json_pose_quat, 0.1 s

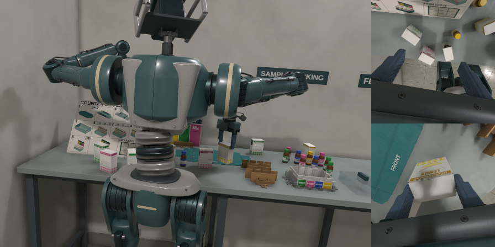R 396 -224 128, -1 1 -100, -63 -78 0, 66. L 317 289 343, -1 -1 -100, -1 -100 1, 90. Base. Camera -827 -229 482, 96 17 -21, 19 -98 7
{"right": {"position": [0.396, -0.224, 0.128], "rotation": [0.002, -0.942, 0.335, 0.006], "gripper": 0.066}, "left": {"position": [0.317, 0.289, 0.343], "rotation": [0.006, 1.000, -0.003, -0.004], "gripper": 0.090}, "base": [0.000, 0.000, 0.000]}

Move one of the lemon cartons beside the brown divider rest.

{"right": {"position": [0.402, -0.235, 0.185], "rotation": [0.001, -0.942, 0.335, 0.006], "gripper": 0.065}, "left": {"position": [0.317, 0.289, 0.344]}}
